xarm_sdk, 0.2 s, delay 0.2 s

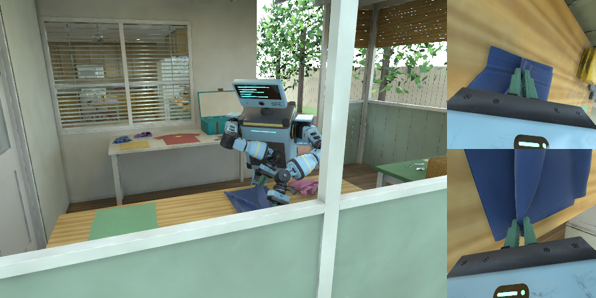R 335 39 836, 35 -35 -87, 62 -62 49, 11. L 719 223 837, 61 -2 -79, 61 -62 49, 6. Base. Camera 2013 530 1547, -88 -39 -26, -40 92 -2
right.set_servo_cartesian([334.6, 38.5, 835.8, 150.6, 0.0, 44.9])
right.set_gripper_position(81)
left.set_servo_cartesian([718.7, 222.6, 837.1, 148.1, -21.7, 57.4])
left.set_gripper_position(45)
base.move(0.0, 0.0, 0.0)

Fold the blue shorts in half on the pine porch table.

right.set_servo_cartesian([334.3, 39.5, 833.8, 150.3, 0.2, 44.9])
right.set_gripper_position(43)
left.set_servo_cartesian([718.2, 223.5, 835.8, 147.5, -21.4, 57.7])
left.set_gripper_position(32)
base.move(0.0, -0.2, 0.0)
